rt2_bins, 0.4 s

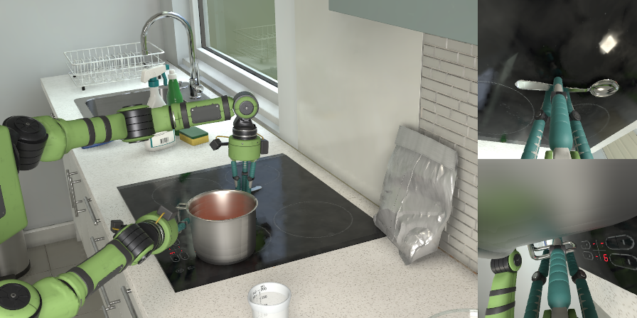R 360 335 63, -13 95 -27, 53 -17 -83, 33. L 400 625 16, -3 -12 -99, 28 -95 11, 17. Camera 1026 -760 710, -39 84 -37, 92 39 -6

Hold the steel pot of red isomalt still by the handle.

0 128 128 128 128 128 128 255 128 128 128 128 128 128 255
